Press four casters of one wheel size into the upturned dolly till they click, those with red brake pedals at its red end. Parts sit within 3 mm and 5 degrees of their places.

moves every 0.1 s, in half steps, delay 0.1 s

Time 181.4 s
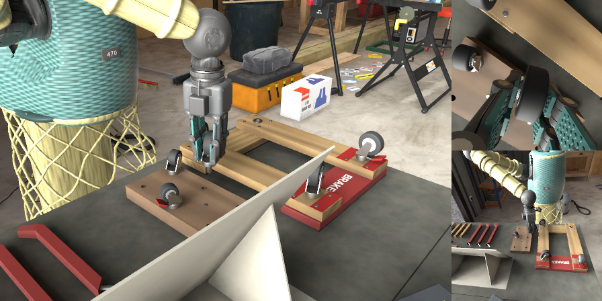C527 R490597446500600500592500461024e386486414

R538476593e559474535
R538480593e561478538
R538482593e563480540
R540482595e564482542
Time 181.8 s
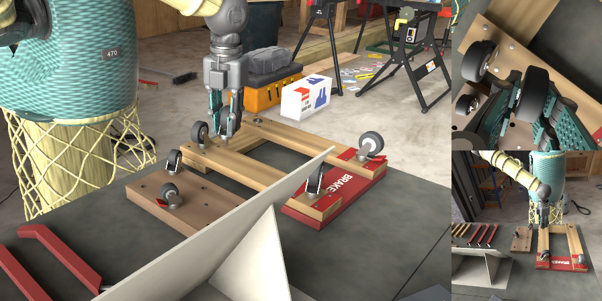C527 R499592467500600500592500461024e399480422

R540484595500500500500e564484542
R540488595e564488544
R538490595e563488548
R538492593e563490550
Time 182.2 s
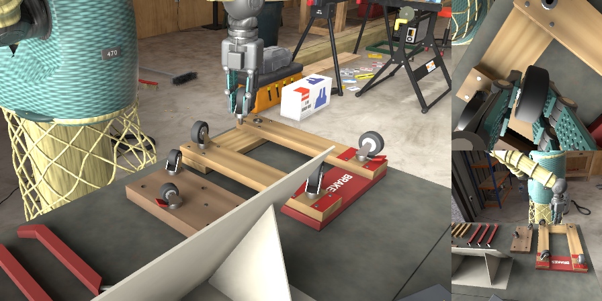C527 R507589488500600500592500461024e414476432

R538492593e561492552
R535498586e557496551
R531500576e552500546
R524504556e539502534
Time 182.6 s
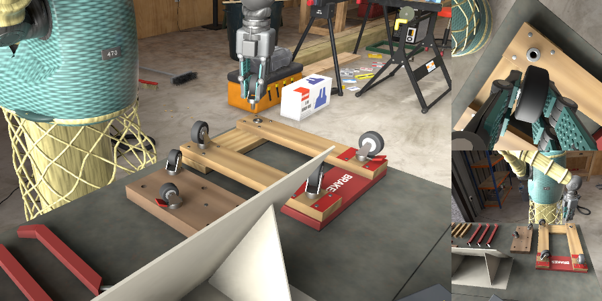C527 R515588508499600500592500461024e428474444

R515508537e525504520
R506506517
hold
hold
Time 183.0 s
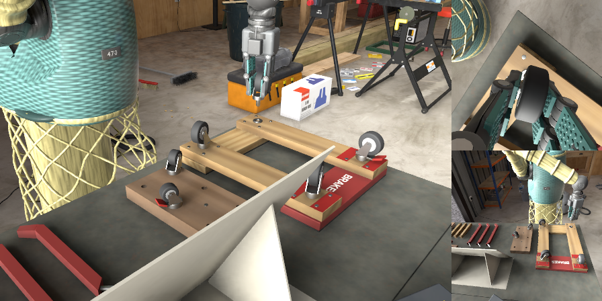C527 R518589515500600500592500461024e435474450

hold
hold
R502512502
R502526502
R502536502
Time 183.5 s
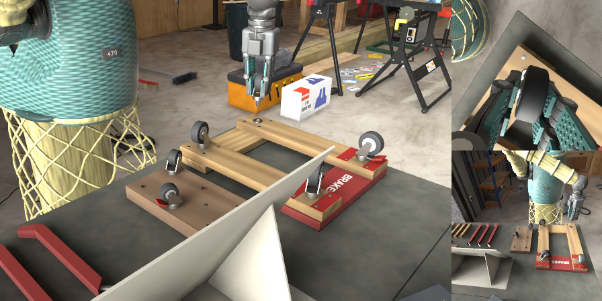C527 R518590515500600500592500461024e435475450

R502536500
R500530500500500500500
R500524500e511518496
R500522502
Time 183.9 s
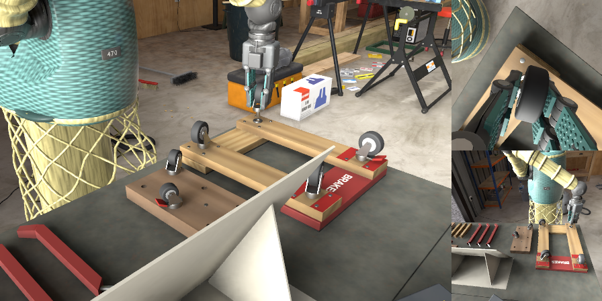C527 R518598515500600500592500461024e438478451

R500520500
R500520500
R500520502
R500524500
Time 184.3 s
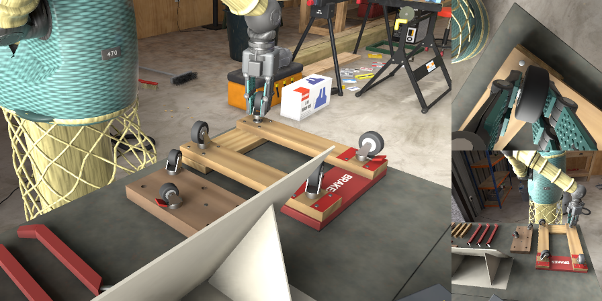C527 R518603515500600500592500461024e440481450

R500526500
R500534500
R500540500
hold
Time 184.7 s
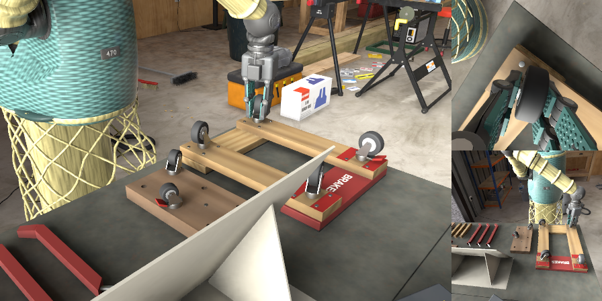C527 R518605515500600500592500461025e441481451

hold
R500520500
R500508500e503510494
R500502502e501508494
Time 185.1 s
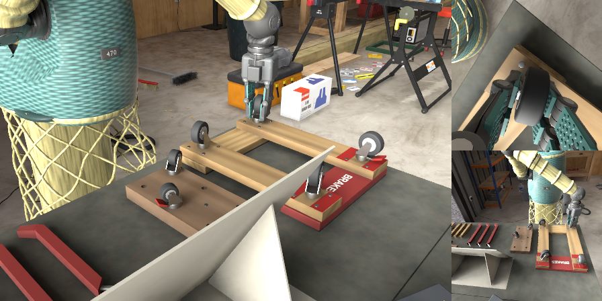C527 R518606515500600500592500461025e442481451

R500496502e500502498
hold
hold
R500496502502500502510
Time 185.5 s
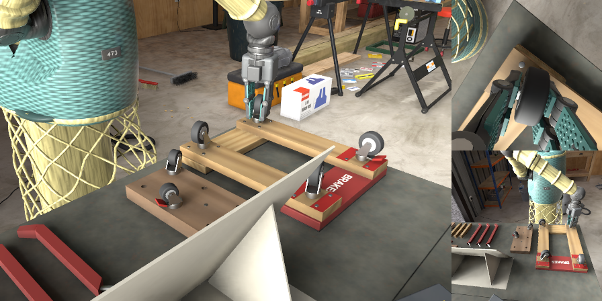C527 R518606515500600500592500461024e441482450

hold
hold
hold
R500488498500500500533
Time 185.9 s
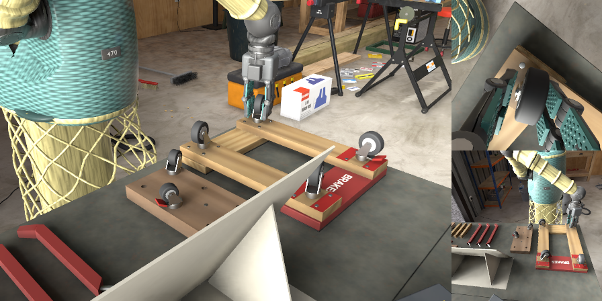C527 R518605515499600501592501461035e441482450

R500464500
R500438500
R500416500e468466499
R500408502e466466497
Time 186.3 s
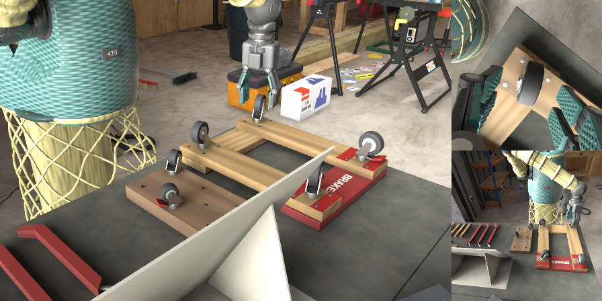C527 R518595515500600500592500461068e438478450

R500412500e468466499
R502428500e475474502
R502448500e482482501
R500470500e490490500
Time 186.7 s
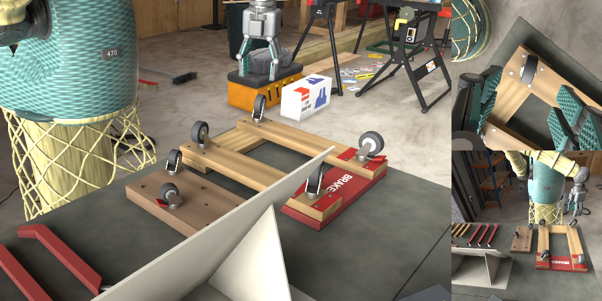C527 R518577515500600500592500461068e431471450

R500488500
hold
hold
hold
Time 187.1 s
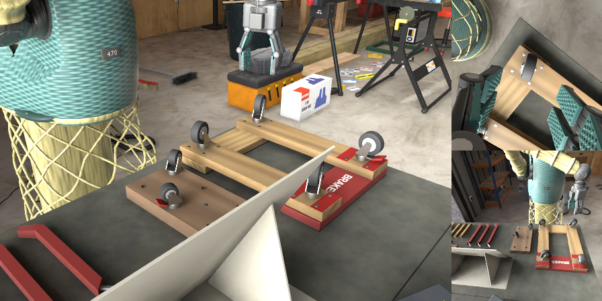C527 R518575515500600500592501461068e429469450

hold
hold
hold
hold
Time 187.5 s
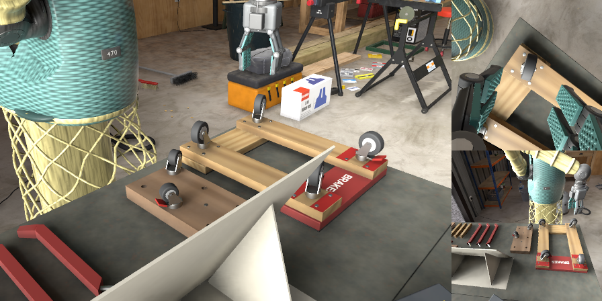C527 R518575515499600500592501461068e429469450

hold
hold
hold
hold
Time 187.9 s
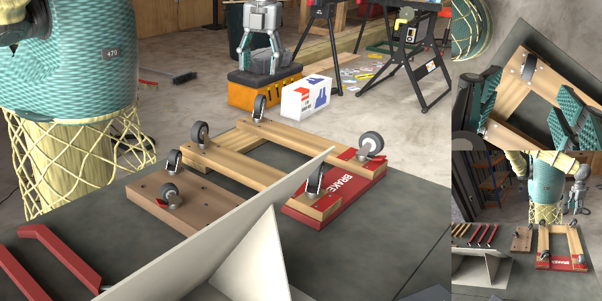C527 R518575515499600500592501461068e429469450

done
